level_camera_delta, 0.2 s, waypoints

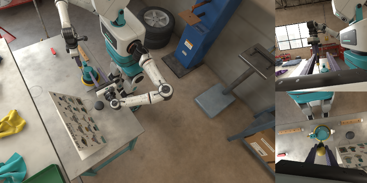R -330 962 720, 0 100 0, 30 0 -95, 33. L -197 896 600, -56 -6 83, 83 0 56, 48. Base. Camera 1203, 7 88 46, 100 -8 0

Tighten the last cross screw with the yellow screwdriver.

R500500500500444500467 L500500500 B500500500
